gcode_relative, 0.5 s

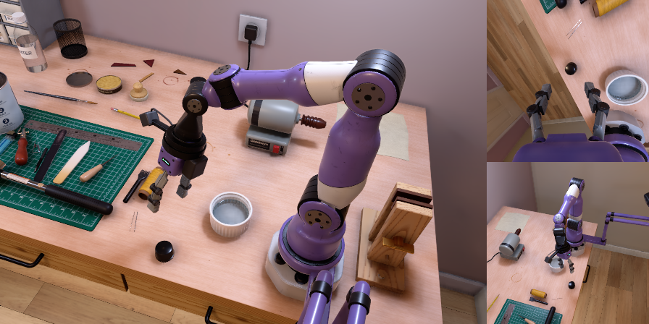R 264 30 146, 20 21 -96, -39 -88 -28, 56. Camera 52 415 691, 15 -68 -72, -96 -28 7

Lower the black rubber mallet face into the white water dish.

G91 G1 X6.7 Y26.8 Z-68.8 A-9.3 B13.3 C-2.8 S55.8
